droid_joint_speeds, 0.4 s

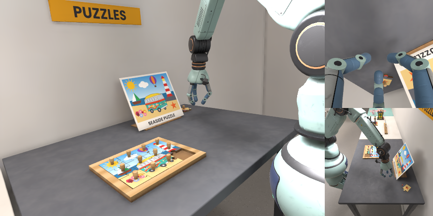R joints 41 34 98 8 34 -56, 412 -371 85, 12 -11 -99, 98 16 10, 34, tips 0 -25 147, 22 13 146, -22 12 146. Torso joints 287. Base. Camera 52 515 292, 51 -83 -23, -86 -51 -8

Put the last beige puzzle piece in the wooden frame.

[0.09, 0.64, -1.21, 0.17, 0.59, -0.78, 0.76, 0.000, 0.000, 0.000, 0.000, 0.000, 0.000, 0.000, 0.000, 0.000, 0.000, 0.000, 0.000, 0.000]
